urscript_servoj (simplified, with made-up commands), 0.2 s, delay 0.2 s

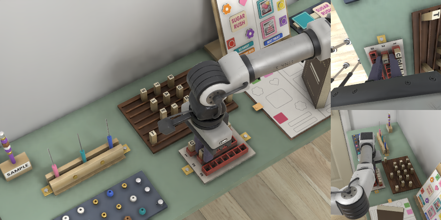R joints 45 103 -93 114 -80 82 -13, 683 93 788, 0 0 -100, 99 -17 0, 19. Torso joints 498. Camera 247 573 1769, 46 -40 -79, -67 -74 -2
servoj([0.7840, 1.7941, -1.6316, 1.9821, -1.3917, 1.4272, -0.2256])
rq_move(212)
set_torso([0.498])

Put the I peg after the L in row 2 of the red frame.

servoj([0.7868, 1.8066, -1.6127, 1.9796, -1.3728, 1.4397, -0.2293])
